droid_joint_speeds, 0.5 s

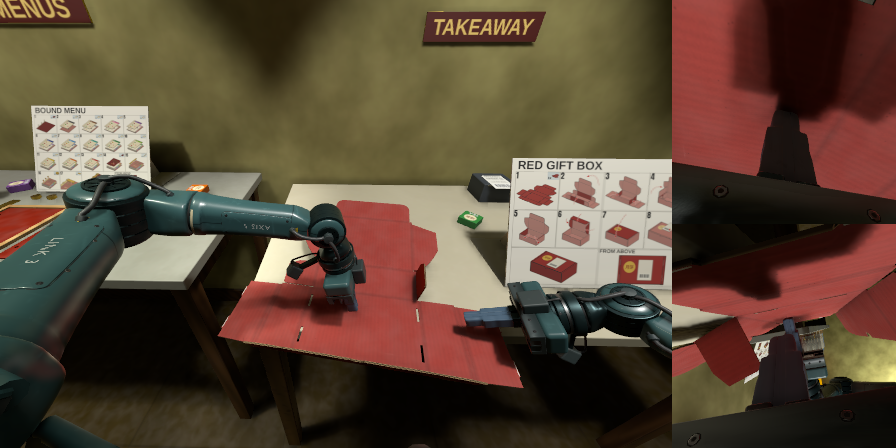R joints 60 56 -75 92 -41 57 -86, 458 -135 51, -4 90 -43, -100 -6 -2, 0. L joints 90 38 -101 104 -90 65 -15, 451 92 17, 6 -24 -97, 99 17 2, 0. Torso joints 307. Base. Head 17 34. Camera 112 26 454, 80 24 -56, 29 -96 0

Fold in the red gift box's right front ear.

[-0.24, 0.53, -0.09, 0.63, 0.04, -0.17, -0.22, 1.00, 0.00, 0.00, 0.00, 0.00, 0.00, 0.00, 0.00, 1.00, 0.000, 0.000, 0.000, 0.000, 0.00, 0.00]
